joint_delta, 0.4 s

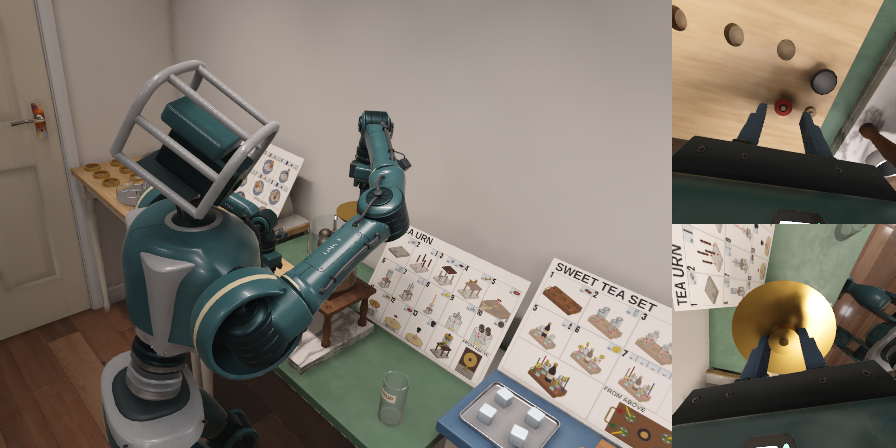R joints 115 -7 -86 54 110 -105 111, 470 76 398, 0 0 -100, -74 -68 0, 39. L joints 89 80 -116 127 -107 69 62, 316 330 62, 0 0 -100, 21 -98 0, 47. Torso joints 357. Base. Camera -192 -808 907, 49 74 -45, 85 -52 7

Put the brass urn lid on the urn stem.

R505462517522507512564490 L500499500500500500501500
